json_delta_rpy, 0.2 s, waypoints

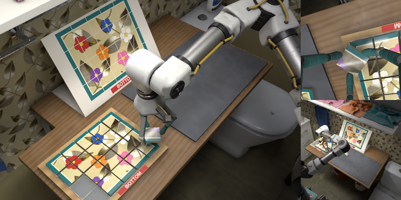R 511 -104 65, -2 -10 -99, 78 61 -8, 50, tips 0 -26 198, 31 16 200, -30 15 200. Base. Camera 204 388 859, 36 -56 -74, -84 -55 1

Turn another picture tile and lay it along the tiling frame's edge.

{"arm": {"position": {"x": 26.0, "y": 79.8, "z": -0.2}, "rotation": {"roll": -0.8, "pitch": -2.0, "yaw": -15.0}, "grip": 0.20, "thumb": {"thumb_x": 0.0, "thumb_y": 0.6, "thumb_z": -0.1}, "index": {"index_x": -8.0, "index_y": -3.4, "index_z": -2.0}, "middle": {"middle_x": 8.2, "middle_y": -2.2, "middle_z": -2.1}}, "base": {"forward": 0.0, "left": -0.1, "turn_left": 0.0}}
